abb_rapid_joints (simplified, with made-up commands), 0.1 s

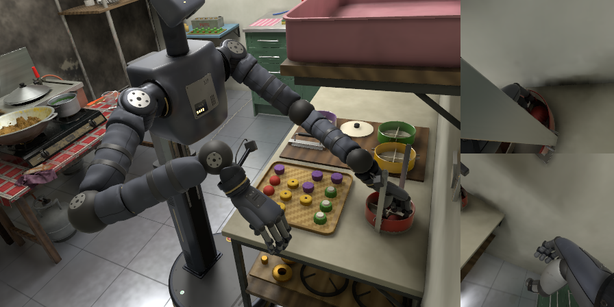R joints 54 62 -45 116 -126 81 -136, 539 -295 245, 0 0 -100, 100 0 0, 47, tips 15 16 124, 21 78 125, 4 79 125, -12 79 122, -28 81 109. L joints 52 9 -54 54 13 -63 84, 722 104 32, 14 -25 -96, -80 -59 4, 20, tips 15 -22 124, 15 -71 125, 7 -43 68, -10 -41 61, -21 -40 55. Torso joints 779. Base. Camera 858 -731 833, -56 62 -55, 79 60 -14
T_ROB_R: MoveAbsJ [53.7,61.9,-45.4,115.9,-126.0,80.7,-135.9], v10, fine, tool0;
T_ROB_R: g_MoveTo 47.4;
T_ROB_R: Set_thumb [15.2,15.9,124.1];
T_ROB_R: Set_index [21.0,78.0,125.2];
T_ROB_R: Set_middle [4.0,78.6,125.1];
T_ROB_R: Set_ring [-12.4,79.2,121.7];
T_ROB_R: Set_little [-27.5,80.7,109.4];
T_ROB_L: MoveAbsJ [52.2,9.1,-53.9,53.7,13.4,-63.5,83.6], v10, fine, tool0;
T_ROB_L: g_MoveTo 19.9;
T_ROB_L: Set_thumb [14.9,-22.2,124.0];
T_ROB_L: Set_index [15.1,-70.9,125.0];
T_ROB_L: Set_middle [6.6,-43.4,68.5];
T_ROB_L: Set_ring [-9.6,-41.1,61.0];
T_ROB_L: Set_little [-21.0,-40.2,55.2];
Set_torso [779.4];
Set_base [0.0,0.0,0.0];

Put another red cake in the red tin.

T_ROB_R: MoveAbsJ [53.8,61.7,-45.4,115.7,-126.0,80.8,-136.0], v10, fine, tool0;
T_ROB_R: g_MoveTo 47.7;
T_ROB_R: Set_thumb [15.3,15.6,124.1];
T_ROB_R: Set_index [21.0,78.1,125.2];
T_ROB_R: Set_middle [4.1,78.6,124.9];
T_ROB_R: Set_ring [-12.5,79.0,121.7];
T_ROB_R: Set_little [-27.5,80.6,109.4];
T_ROB_L: MoveAbsJ [52.2,8.9,-53.9,52.9,13.4,-63.0,83.5], v40, fine, tool0;
T_ROB_L: g_MoveTo 5.1;
T_ROB_L: Set_thumb [15.3,-25.1,123.5];
T_ROB_L: Set_index [15.6,-68.3,124.4];
T_ROB_L: Set_middle [6.5,-43.4,68.7];
T_ROB_L: Set_ring [-9.8,-40.6,61.4];
T_ROB_L: Set_little [-20.7,-40.2,55.1];
